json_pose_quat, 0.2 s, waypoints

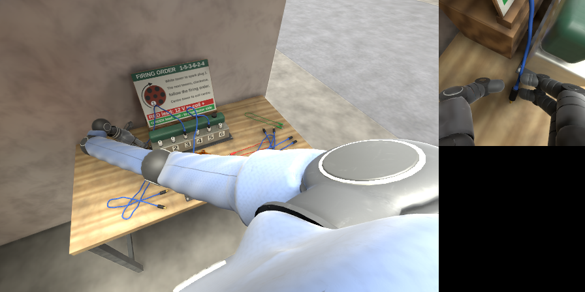R 967 -154 41, 6 -48 -87, -99 -15 2, 27, tips 0 -25 158, 15 24 160, -15 24 160. Base. Head -38 50. Camera 120 -51 899, 50 -40 -77, -62 -78 0
{"arm": {"position": [0.967, -0.154, 0.041], "rotation": [0.170, 0.735, -0.630, 0.185], "gripper": 0.027, "thumb": [0.000, -0.025, 0.158], "index": [0.015, 0.024, 0.160], "middle": [-0.015, 0.024, 0.160]}, "base": [0.000, 0.000, 0.000], "head": [-0.669, 0.869]}

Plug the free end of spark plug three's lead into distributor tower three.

{"arm": {"position": [0.962, -0.147, 0.032], "rotation": [0.205, 0.673, -0.683, 0.195], "thumb": [0.000, -0.026, 0.159]}}
